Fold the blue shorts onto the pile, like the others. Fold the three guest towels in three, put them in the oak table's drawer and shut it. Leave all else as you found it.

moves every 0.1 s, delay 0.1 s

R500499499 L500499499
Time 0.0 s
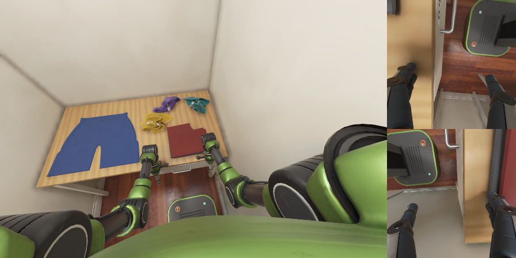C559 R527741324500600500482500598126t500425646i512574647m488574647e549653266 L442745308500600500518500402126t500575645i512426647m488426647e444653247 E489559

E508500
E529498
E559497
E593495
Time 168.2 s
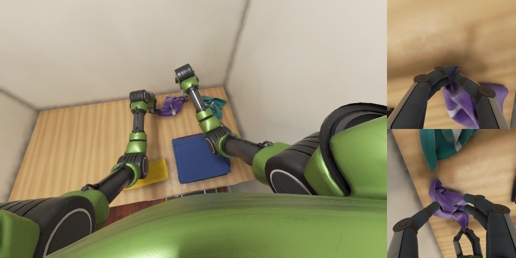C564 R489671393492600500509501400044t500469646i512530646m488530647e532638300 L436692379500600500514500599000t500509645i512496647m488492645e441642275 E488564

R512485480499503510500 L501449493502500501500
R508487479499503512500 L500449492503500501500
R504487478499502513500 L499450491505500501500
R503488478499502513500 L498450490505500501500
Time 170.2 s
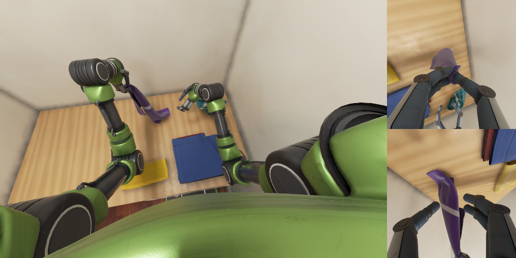C564 R483655363430572499500499400044t500469646i512530646m488530647e548651271 L425617362493595531515470594000t500509645i512496647m488493645e435639279 E488564

R473493483501500514500 L478458481508500502500
R471493483500501514500 L477458480508500502500
R469493483500501514500 L475459480508500502500
R468494483500500513500 L475460479509500502500
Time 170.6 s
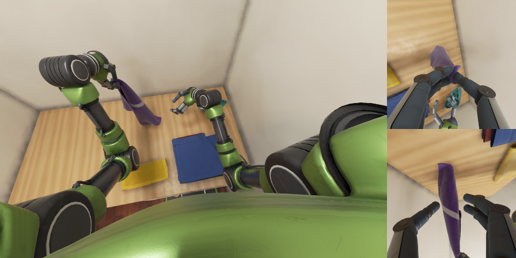C564 R475653359421562499500499400044t500469646i512530646m488530647e548651267 L419605357492592538516463592000t500509645i512496647m488493645e431637282 E488564

R470495485501500512500 L477465481508500501500
R474495488501500510500 L480470483507500501500
R481497491501500508500 L485478488
R487498494500500505500 L490485491503500501500
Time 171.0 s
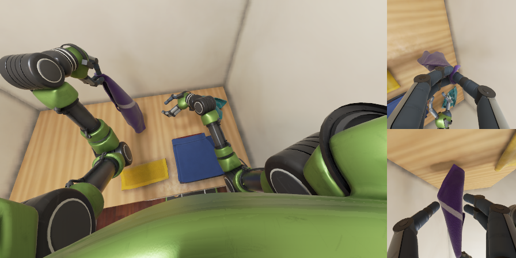C564 R464651354413550500500500400044t500469646i512530646m488530647e549652263 L410593351490588547516455588000t500509645i512496647m488493645e423634285 E488564

R493499496
hold
hold
L501498499
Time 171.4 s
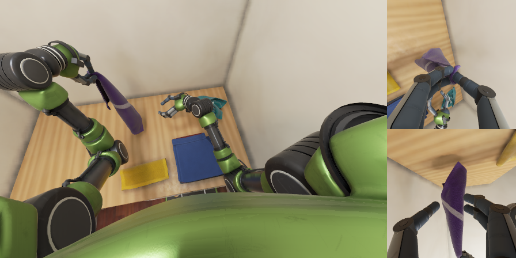C564 R462651353412547500500500400044t500469646i512530647m488530647e549652263 L408591350490587549517453587000t500509645i512496647m488493645e421633285 E488564

R501499499
hold
hold
hold
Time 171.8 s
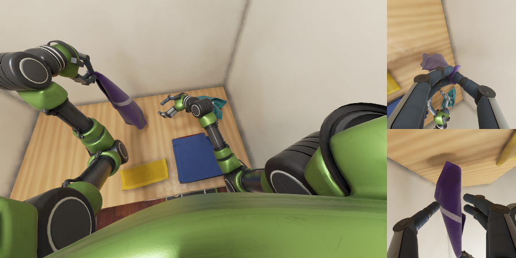C564 R462651353412547500500500400044t500469646i512530646m488530647e549652263 L408590350490587549517453587000t500509645i512496647m488493645e421633285 E488564

hold
hold
hold
hold
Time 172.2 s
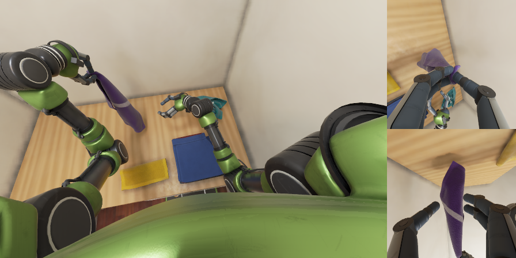C564 R462651353412547500500500400044t500469646i512530646m488530647e549652263 L408590350490587549517453587000t500509645i512496647m488493645e421633285 E488564

hold
hold
hold
hold
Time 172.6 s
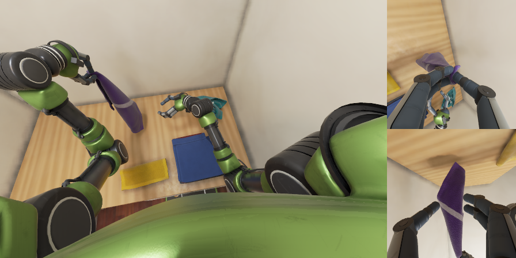C564 R462651353412547500500500400044t500469646i512530646m488530647e549652263 L408590350490587549517453587000t500509645i512496647m488493645e421633285 E488564

hold
hold
hold
hold
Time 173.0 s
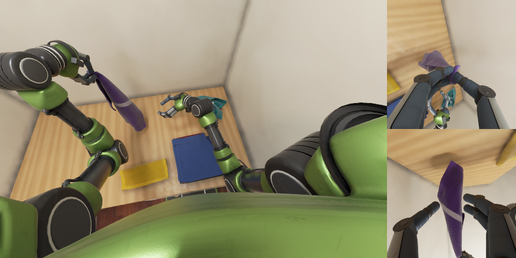C564 R462651353412547500500500400044t500469646i512530646m488530647e549652263 L408590350490587549517453587000t500509645i512496647m488493645e421633285 E488564

hold
hold
hold
hold
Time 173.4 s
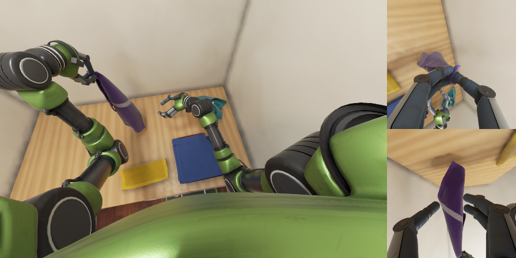C564 R462651353412547500500500400044t500469646i512530646m488530647e549652263 L408590350490587549517453587000t500509645i512496647m488493645e421633285 E488564

hold
hold
hold
hold
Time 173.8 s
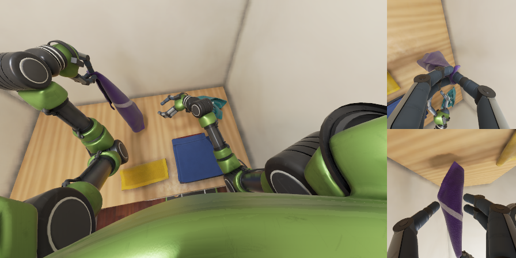C564 R462651353412547500500500400044t500469646i512530646m488530647e549652263 L408590350490587549517453587000t500509645i512496647m488493645e421633285 E488564

hold
hold
hold
hold
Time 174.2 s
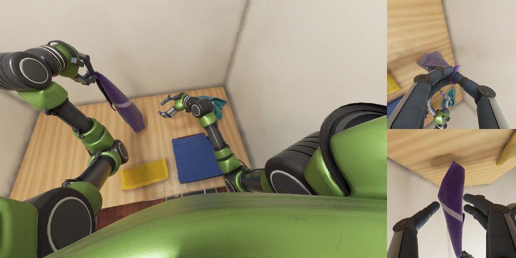C564 R462651353412547500500500400044t500469646i512530646m488530647e549652263 L408590350490587549517453587000t500509645i512496647m488493645e421633285 E488564

hold
hold
hold
hold
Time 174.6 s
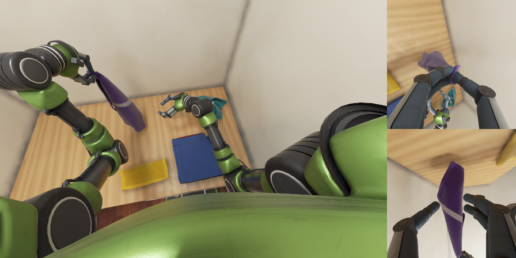C564 R462651353412547500500500400044t500469646i512530646m488530647e549652263 L408590350490587549517453587000t500509645i512496647m488493645e421633285 E488564

hold
hold
hold
hold
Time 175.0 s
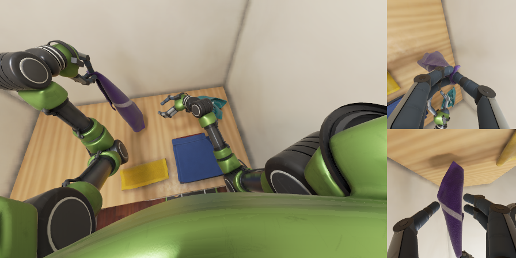C564 R462651353412547500500500400044t500469646i512530646m488530647e549652263 L408590350490587549517453587000t500509645i512496647m488493645e421633285 E488564

hold
hold
hold
hold
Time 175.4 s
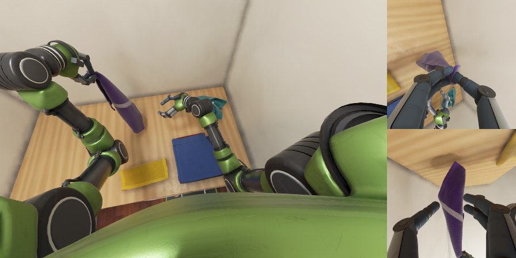C564 R462651353412547500500500400044t500469646i512530646m488530647e549652263 L408590350490587549517453587000t500509645i512496647m488493645e421633285 E488564

hold
hold
hold
hold
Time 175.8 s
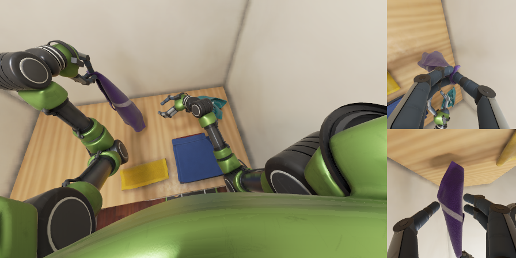C564 R462651353412547500500500400044t500469646i512530646m488530647e549652263 L408590350490587549517453587000t500509645i512496647m488493645e421633285 E488564

hold
hold
hold
hold
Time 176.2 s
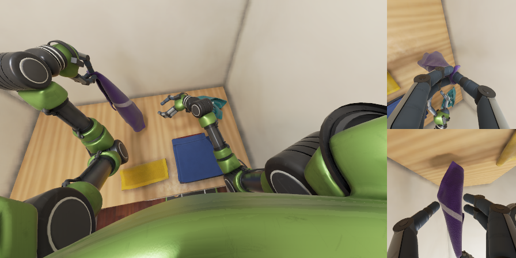C564 R462651353412547500500500400044t500469646i512530646m488530647e549652263 L408590350490587549517453587000t500509645i512496647m488493645e421633285 E488564

hold
hold
hold
hold
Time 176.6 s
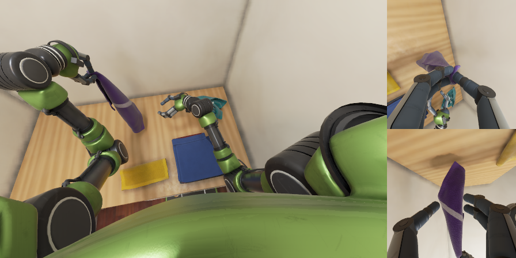C564 R462651353412547500500500400044t500469646i512530646m488530647e549652263 L408590350490587549517453587000t500509645i512496647m488493645e421633285 E488564

hold
hold
hold
hold
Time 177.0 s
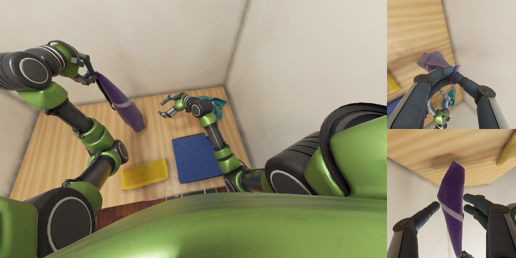C564 R462651353412547500500500400044t500469646i512530646m488530647e549652263 L408590350490587549517453587000t500509645i512496647m488493645e421633285 E488564

hold
hold
hold
hold
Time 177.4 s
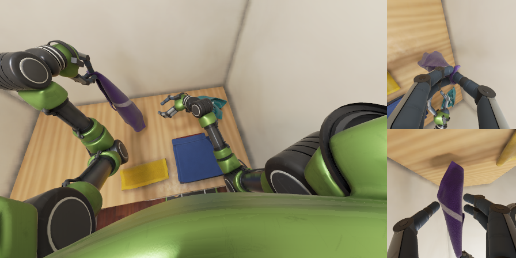C564 R462651353412547500500500400044t500469646i512530646m488530647e549652263 L408590350490587549517453587000t500509645i512496647m488493645e421633285 E488564

hold
hold
hold
hold
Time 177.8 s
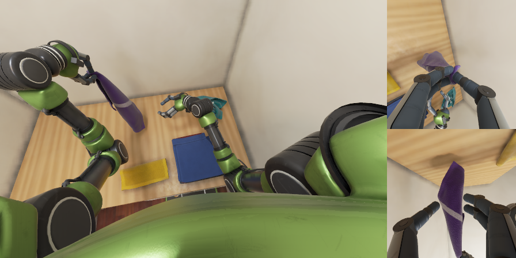C564 R462651353412547500500500400044t500469646i512530646m488530647e549652263 L408590350490587549517453587000t500509645i512496647m488493645e421633285 E488564

hold
hold
hold
L500501499
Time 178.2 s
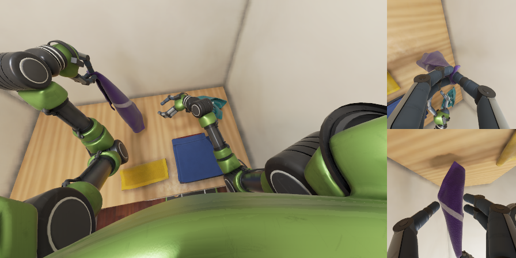C564 R462651353412547500500500400044t500469646i512530646m488530647e549652263 L408590350490587549517453587000t500509645i512496647m488493645e421633285 E488564

R501500499 L499505500499500500500
R501501498500500499500 L496511501498500499500
R501503497500500497500 L494517502496500499500
R501504496500500496500 L490525503494500499500
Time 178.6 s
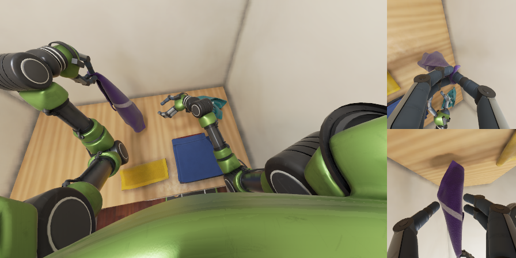C564 R462651353412547500500500400044t500469646i512530646m488530647e549652263 L408592350490587548517454587000t500509645i512496647m488493645e421633284 E488564

R501505496500500495500 L486531503493500499500
R500506496500501495500 L483534501492500498500
R500506496500501494500 L481534499493499498500
R499506496499501494500 L479533498493499498500
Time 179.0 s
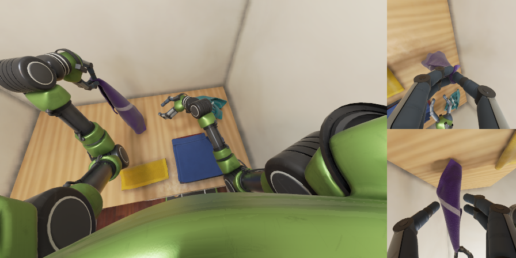C564 R462653352415552500500500400044t500469646i512530646m488530647e549652263 L403602351491591540516461591000t500509645i512496647m488493645e421637279 E488564

R497505496499501495500 L477532497494499498500
R496505497499501495500 L474532496494499498500
R495505497498501495500 L473531496494499499500
R494505496498501495500 L471530495494499499500
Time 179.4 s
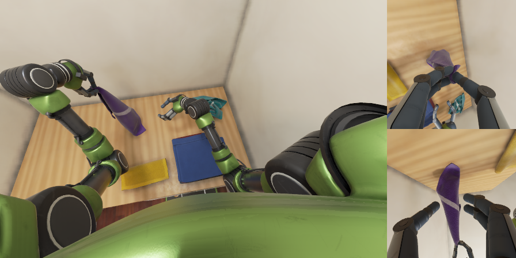C564 R461655351418557501498499400044t500469646i512530646m488530647e548652264 L395613350493594534514467593000t500509645i512496647m488493645e420639274 E488564

R493505496498501495500 L471530494494499499500
R493505496499501495500 L470529494494499498500
R493505496499501495500 L470528493494498498500
R493505496499501495500 L471528493494498499500
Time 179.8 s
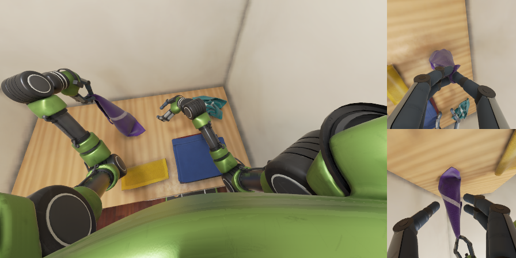C564 R459657350421561500497497400044t500469646i512530646m488530647e547652265 L387621349494596528513473595000t500509645i512496647m488493645e419640272 E488564

R493505496499502495500 L471529493495498499500
R493504495499502495500 L472529493495498499500
R494505495499502495500 L471529493495498499500
R494505495499502496500 L471528492495498499500
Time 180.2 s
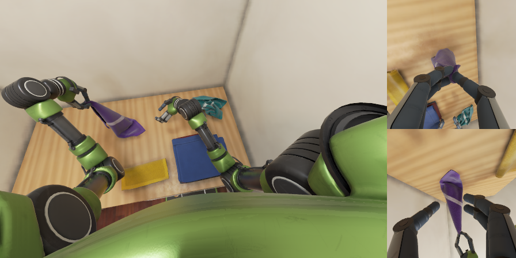C564 R456659349425566501495496400044t500469646i512530646m488530647e546651266 L377632347496598521510479597000t500509645i512496647m488493645e416640269 E488564

R493505495499503496500 L471528492495499499500
R493504494499503496500 L471527491495499499500
R493504494499503495500 L471527491495498499500
R493504494499502495500 L470526491495498499500
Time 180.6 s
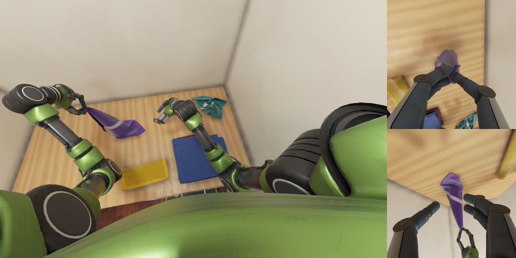C564 R454661348428570502492495400044t500469646i512530646m488530647e544651267 L367641345497599516509485598000t500509645i512496647m488493645e414640267 E488564

R493504494499502495500 L471526491496498499500
R493504495499502496500 L474523492496499499500
R495503495500502497500 L479519493497499499500
R496502496 L485513495497499500500
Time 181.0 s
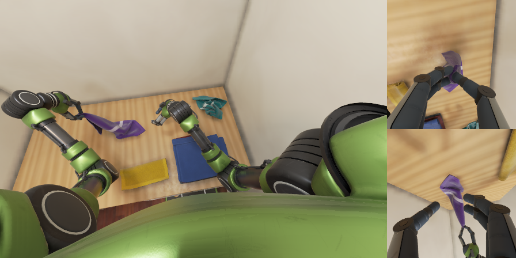C564 R452662346432573503489494401044t500469646i512530646m488530647e542651268 L358650342498599511507490599000t500509645i512496647m488493645e411639266 E488564

R498501497500501499500 L490508496
L495504497
hold
hold
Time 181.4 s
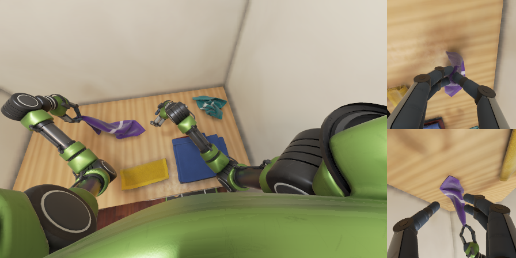C564 R451663346433574504488494401044t500469646i512530646m488530647e542651268 L354653341498600508506492599000t500509645i512496647m488492645e410639266 E488564

hold
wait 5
R502500499 L502499499
R503500500 L503499500 B500502500
R505500500 L505499500 B500503500
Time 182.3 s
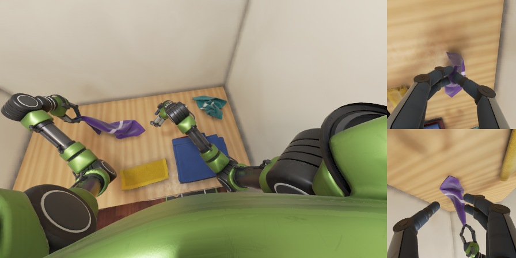C564 R450663346433574504488494401044t500469646i512530646m488530647e542651268 L354653341498600508506492599000t500509645i512496647m488492645e410639266 E488564

R505499500 L505499500 B500504500
R506499500 L506499500 B500505500
R508499501 L508498501 B500506500
R510499502 L510498502 B500507500
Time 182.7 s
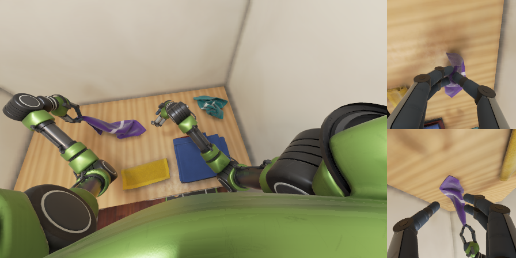C564 R452663346433574504488494401044t500469646i512530646m488530647e543651267 L356653341498600508506492599000t500509645i512496647m488492645e411639266 E488564

R512499502 L512499502 B499508500
R513499502 L513499502 B499510500
R514499502 L514499502 B500510500
R515499502 L515498502 B500511500
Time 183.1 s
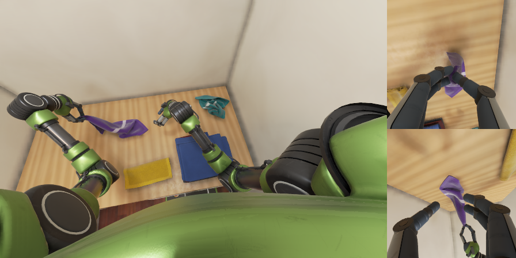C564 R455663347433574504488494401044t500469646i512530646m488530647e544651266 L359653342498600508506492599000t500509645i512496647m488492645e413640266 E488564

R516500504 L516499503 B500512500
R517500504 L517499504 B499513500
R518499503 L518499503 B500513500
R519499503 L519499503 B499514500
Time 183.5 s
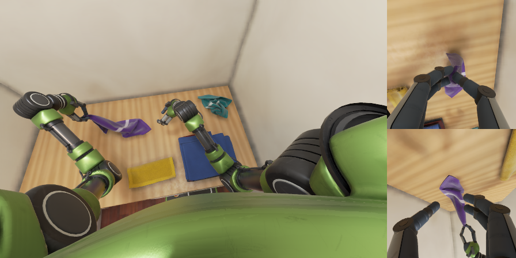C564 R460663348433574504488494401044t500469646i512530646m488530647e546651266 L363653343498600508506492599000t500509645i512496647m488492645e415641266 E488564

R520499503 L521499504 B500515500
R521500504 L521499504 B499516500
R521499504 L521499504 B500516500
R522500505 L522499505 B499517500
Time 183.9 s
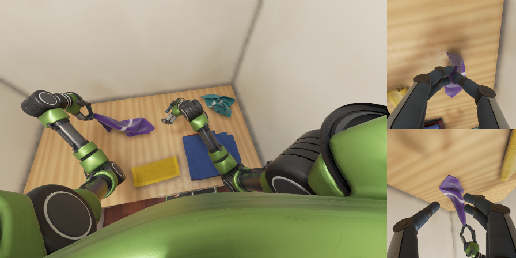C564 R466663349433574504488494401044t500469646i512530646m488530647e548652264 L369653345498600508506492599000t500509645i512496647m488492645e418642266 E488564

R522499504 L522499504 B499517500
R523500505 L523499505 B499517500
R523499504 L523499504 B500517500
R524499505 L524499505 B500518500
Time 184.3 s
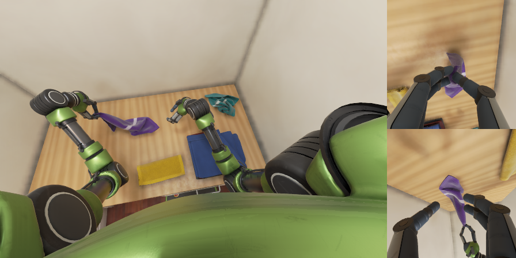C564 R473663351433574504488494401044t500469646i512530646m488530647e550652263 L376653346498600508506492599000t500509645i512496647m488492645e422643265 E488564

R524500506 L524499506 B499518500
R523500505 L524499505 B499518500
R524500504 L524499504 B499518500
R524499504 L524498504 B500518500
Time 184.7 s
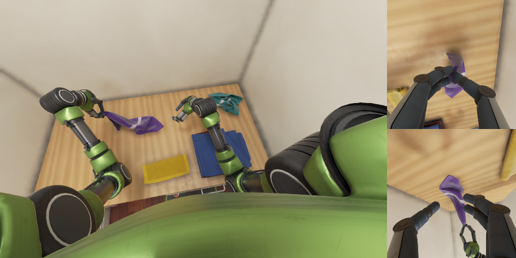C564 R481663353433574504488494401044t500469646i512530646m488530647e551652261 L384653348498600508506492599000t500509645i512496647m488492645e425644265 E488564

R524499505 L523499505 B500517500
R523499505 L523499505 B500517500
R523500505 L523499505 B499517500
R522499504 L523499504 B499516500
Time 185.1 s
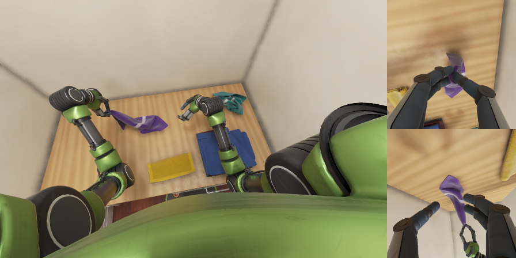C564 R487663355433574504488494401044t500469646i512530646m488530647e552652260 L390653350498600508506492600000t500509645i512496647m488492645e428645265 E488564

R521499504 L521499503 B499516500
R521499504 L521499503 B500515500
R520500504 L520499504 B500515500
R519500504 L519499505 B500514500
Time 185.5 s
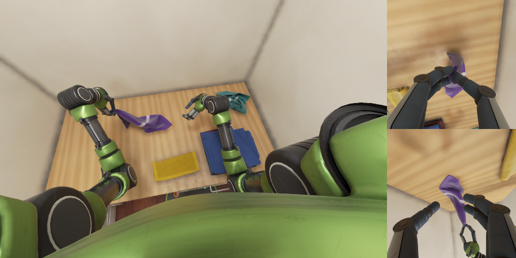C564 R494663357433574504488494401044t500469646i512530646m488530647e552652260 L398653352498600508506492599000t500509645i512496647m488492645e430646265 E488564

R518500504 L518499504 B499513500
R517499503 L517499503 B499512500
R516499502 L517499502 B499512500
R515499502 L515499502 B500511500
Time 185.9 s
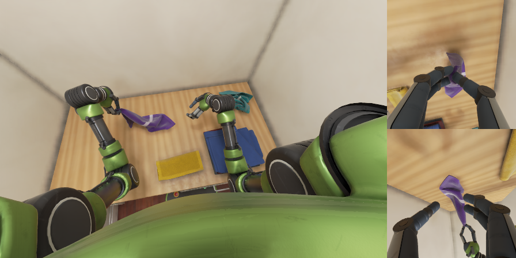C564 R499663358433574504488494401044t500469646i512530646m488530647e552652260 L403653353498600508506492599000t500509645i512496647m488492645e432646264 E488564

R514500502 L513499503 B500510500
R512500503 L512499503 B500509500
R512500503 L512499502 B500508500
R510499502 L510499501 B500506500
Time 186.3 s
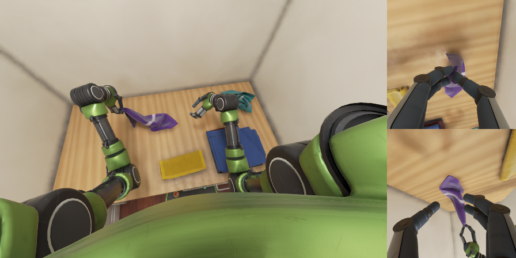C564 R504663359433574504488494401044t500469646i512530646m488530647e553652260 L407653354498600508506492599000t500509645i512496647m488492645e433646264 E488564

R509499501 L509499500 B500505500
R507499500 L507499500 B499504500
R506499500 L506499500 B499504500
L504499500
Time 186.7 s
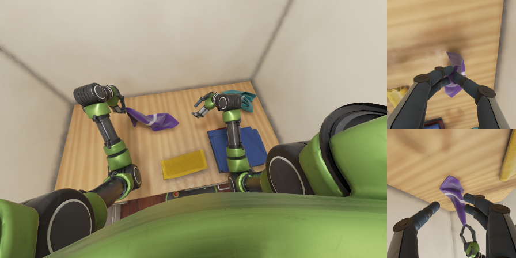C564 R505663359433574504488494401044t500469646i512530646m488530647e553652260 L409653354498600508506492599000t500509645i512496647m488492645e434646264 E488564

hold
hold
hold
hold
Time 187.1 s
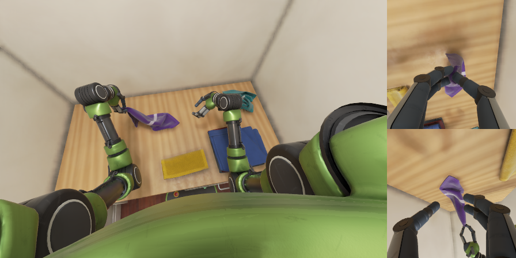C564 R506663359433574504488494401044t500469646i512530646m488530647e553652260 L410653355498600508506492599000t500509645i512496647m488492645e434646264 E488564

hold
hold
hold
hold
R498500497t500497500i500503500m500503500
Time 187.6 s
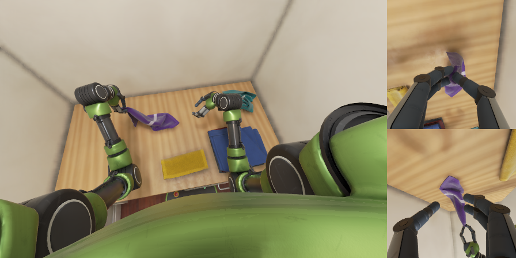C564 R506663359433574504488494401044t500469646i512530646m488530647e553652260 L410653355498600508506492599000t500509645i512496647m488492645e434646265 E488564

R494499495500501501500
R488499490501503502500i500502500m500502500
R481499485501504503500 L500498499
R472500480502506503500 L500497499499500500500
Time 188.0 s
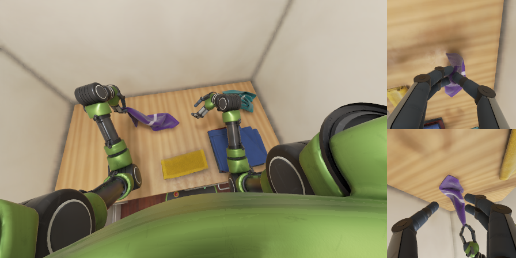C564 R504663358432574504487494401049t500466646i512533646m488533646e552652259 L410653355498600508506492599000t500509645i512496647m488492645e434646264 E488564

R465500476502507504500 L499497499
R460501475502508505500 L499497499499499499500
R458501476503508506500 L499497499499499499500
R458501478503508506500 L499496499
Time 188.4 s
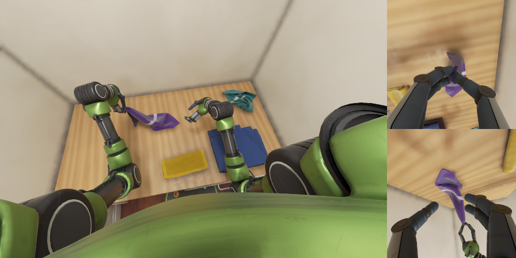C564 R495663352430571511480495402049t500466646i512533646m488533646e554652251 L409652355498600507506493600000t500509645i512496647m488492645e434646265 E488564

R458501479503509506500 L500496499499500500500
R458501481502509506500 L500496499499500500500
R458502482502509506500 L500496499
R458502484503508506500 L500496499499499500500
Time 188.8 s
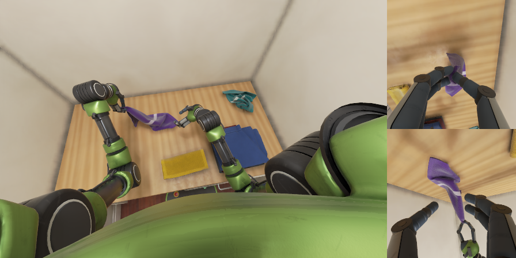C564 R479664345427566521470497405049t500466646i512533646m488533646e559652247 L409651355499600506505494600000t500509645i512496647m488492645e433645267 E488564

R458502485503508506500 L499496499498499500500
R458502487503508506500 L499495499
R459502488502509506500 L499495499
R459503488502509506500 L500495499499499499500
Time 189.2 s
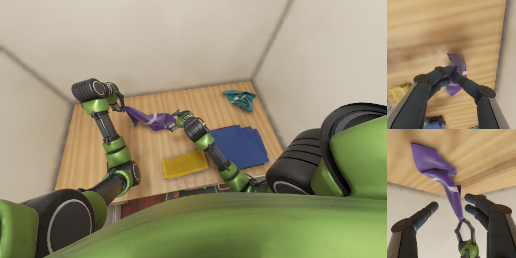C564 R468664342426561528463497407049t500466646i512533646m488533646e560652249 L409650355499600505504495600000t500509645i512496647m488492645e433645268 E488564

R460503489502509505500 L500495499
R460504490503508505500 L500495499499499499500
R460506493504508505500 L499495499
R460509496504508505500 L499495499499500500500
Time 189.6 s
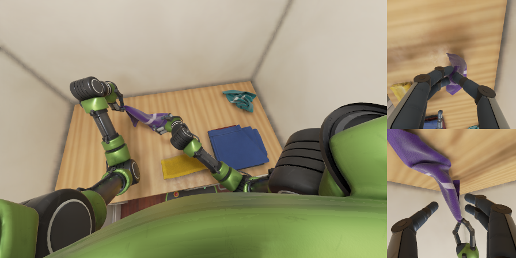C564 R455665339426556537454497411049t500466646i512533646m488533646e556652254 L409649355499600504503496600000t500509645i512496647m488492645e432644269 E488564

R459511499504508504500 L499495499499500500500
R459514502504507504500 L500494499
R459516505504507504500 L500494499499499500500
R460519508504508504500 L500493499499499500500
